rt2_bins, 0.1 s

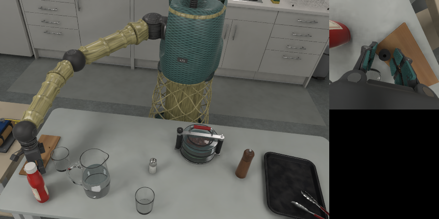R 969 -482 33, 0 -1 -100, -71 -70 0, 45. Base. Camera 1578 203 1071, -75 -15 -65, -26 96 7

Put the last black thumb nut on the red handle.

0 127 128 128 128 128 128 244 128 128 128
